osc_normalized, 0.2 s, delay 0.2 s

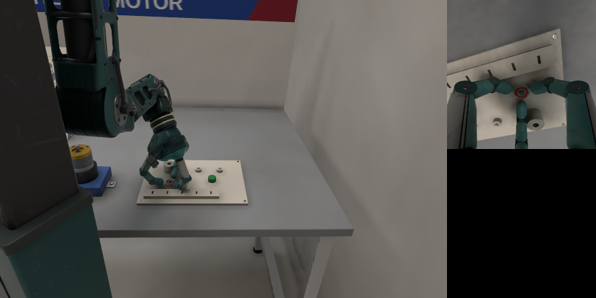R 242 14 10, 0 0 -100, 22 97 0, 33, tips 0 -25 137, 22 12 136, -21 12 136. Base. Camera -259 -414 485, 76 42 -49, 50 -86 4

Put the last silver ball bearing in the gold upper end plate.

[0.000, 0.000, 0.000, 0.000, 0.000, 0.000, 0.68, 0.000, 0.013, 0.000, -0.013, -0.006, 0.000, 0.012, -0.012, 0.000, 0.000, 0.000, 0.000]
